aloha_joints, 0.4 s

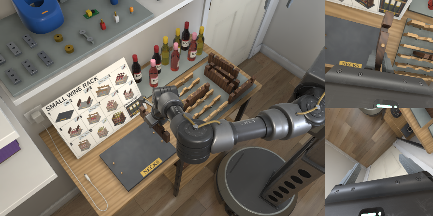R joints 142 54 -141 119 -71 21 -172, 431 -420 292, 0 0 -100, 68 74 0, 110. L joints 105 60 -122 101 -57 -3 -61, 542 445 146, 26 -5 -97, -18 -98 1, 18. Torso joints 873. Base. Camera 135 903 1216, 34 -42 -84, -78 -62 0
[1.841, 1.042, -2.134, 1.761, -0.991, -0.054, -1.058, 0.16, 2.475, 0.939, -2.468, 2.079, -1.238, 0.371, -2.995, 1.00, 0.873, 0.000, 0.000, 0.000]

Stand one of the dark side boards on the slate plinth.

[1.800, 1.123, -2.147, 1.477, -0.949, 0.084, -1.373, 0.00, 2.474, 0.939, -2.469, 2.080, -1.237, 0.370, -2.995, 1.00, 0.873, 0.000, 0.000, 0.000]
